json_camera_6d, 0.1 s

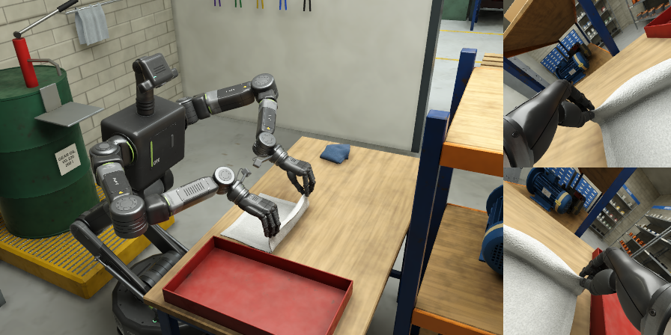R 68 194 1414, 35 88 31, 79 -11 -60, 0, tips 16 39 125, 23 53 127, 3 52 126, -12 47 122, -28 49 110. L 189 87 1588, 35 88 30, -79 11 60, 0, tips 15 -40 125, 22 -53 126, 4 -52 126, -13 -47 122, -28 -49 109. Base. Camera 953, -5 -87 -50
{"right": {"position": [0.068, 0.194, 1.414], "rotation": [0.495, -0.455, 0.740, 0.793, -0.110, -0.599], "gripper": 0.000, "thumb": [0.016, 0.039, 0.125], "index": [0.023, 0.053, 0.127], "middle": [0.003, 0.052, 0.126], "ring": [-0.012, 0.047, 0.122], "little": [-0.028, 0.049, 0.110]}, "left": {"position": [0.189, 0.087, 1.588], "rotation": [-0.494, 0.452, -0.743, -0.794, 0.114, 0.597], "gripper": 0.000, "thumb": [0.015, -0.040, 0.125], "index": [0.022, -0.053, 0.126], "middle": [0.004, -0.052, 0.126], "ring": [-0.013, -0.047, 0.122], "little": [-0.028, -0.049, 0.109]}, "base": [0.000, 0.000, 0.000]}

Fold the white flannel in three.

{"right": {"position": [0.045, 0.199, 1.432], "rotation": [0.495, -0.457, 0.739, 0.770, -0.163, -0.617], "gripper": 0.000, "thumb": [0.019, 0.072, 0.109], "index": [0.019, 0.033, 0.117], "middle": [0.005, 0.041, 0.121], "ring": [-0.012, 0.048, 0.122], "little": [-0.028, 0.049, 0.110]}, "left": {"position": [0.166, 0.092, 1.607], "rotation": [-0.494, 0.453, -0.743, -0.773, 0.164, 0.613], "gripper": 0.000, "thumb": [0.019, -0.073, 0.108], "index": [0.019, -0.031, 0.116], "middle": [0.005, -0.042, 0.121], "ring": [-0.013, -0.047, 0.122], "little": [-0.028, -0.049, 0.109]}, "base": [0.000, 0.000, 0.000]}
